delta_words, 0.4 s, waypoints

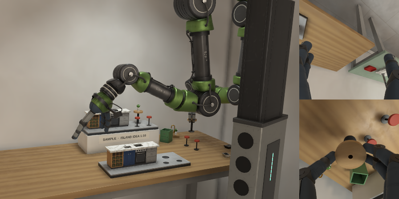R 276 428 1906, 1 100 1, -22 1 -98, 45, tips 0 -30 145, 12 32 146, -12 33 147. L -194 307 1106, -35 91 22, -54 0 -84, 126, tips 0 75 145, 12 -74 147, -12 -74 147. Base. Camera 580, 1 17 99, 100 -4 0

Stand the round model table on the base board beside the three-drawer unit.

R left 85 up 15 near 162 tipnear 1 cw 2 close 14t500512497i500491498m500489498 L right 0 tipaway 0 B500500500
